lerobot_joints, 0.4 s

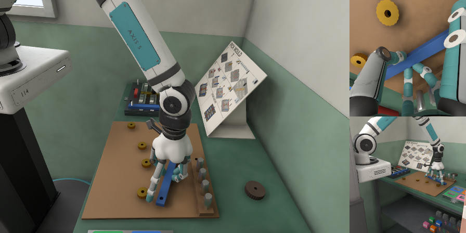R joints 12 43 101 0 36 -5, 587 -114 30, 0 0 -100, 99 -13 0, 19, tips 0 -17 146, 100 -33 140, 9 15 145, -9 15 145, -93 -30 143. Torso joints 707. Base. Camera 601 -517 502, -3 83 -56, 99 9 8
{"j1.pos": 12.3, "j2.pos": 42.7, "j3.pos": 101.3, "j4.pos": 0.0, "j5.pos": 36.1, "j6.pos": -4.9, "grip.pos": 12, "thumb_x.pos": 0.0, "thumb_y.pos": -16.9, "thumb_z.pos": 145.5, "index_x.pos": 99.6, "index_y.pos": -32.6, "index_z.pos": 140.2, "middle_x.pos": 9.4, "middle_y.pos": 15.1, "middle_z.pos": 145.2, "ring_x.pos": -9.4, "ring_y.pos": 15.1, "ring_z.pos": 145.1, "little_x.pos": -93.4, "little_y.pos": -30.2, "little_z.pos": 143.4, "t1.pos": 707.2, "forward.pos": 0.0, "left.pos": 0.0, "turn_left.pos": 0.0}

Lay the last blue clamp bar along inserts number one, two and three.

{"j1.pos": 7.6, "j2.pos": 33.7, "j3.pos": 106.0, "j4.pos": 0.0, "j5.pos": 40.4, "j6.pos": -9.6, "grip.pos": 3, "thumb_x.pos": 0.0, "thumb_y.pos": 5.2, "thumb_z.pos": 131.4, "index_x.pos": 100.2, "index_y.pos": -32.7, "index_z.pos": 140.0, "middle_x.pos": 2.4, "middle_y.pos": -3.0, "middle_z.pos": 134.2, "ring_x.pos": -2.4, "ring_y.pos": -3.0, "ring_z.pos": 134.1, "little_x.pos": -90.4, "little_y.pos": -29.0, "little_z.pos": 144.9, "t1.pos": 707.4, "forward.pos": -0.2, "left.pos": 0.0, "turn_left.pos": 0.0}
